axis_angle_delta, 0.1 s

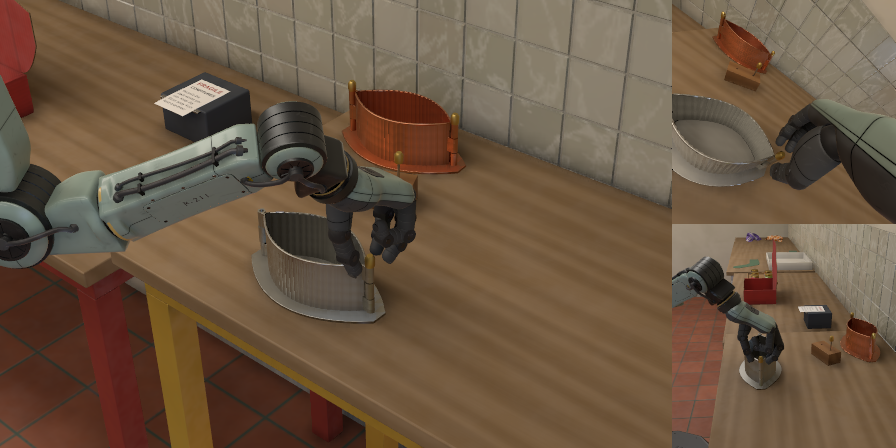R 541 -141 98, 2 -1 -100, 95 31 2, 31, tips 19 31 149, 31 80 150, 8 80 149, -13 48 77. Camera 45 -1173 928, 33 76 -56, 91 -42 -3

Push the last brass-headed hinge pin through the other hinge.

position: 0.1 0.2 0.9; gripper: 3.4; thumb: 0.0 -0.1 0.0; index: 0.0 0.2 0.0; middle: 0.0 0.2 0.0; ring: 0.0 0.0 0.1
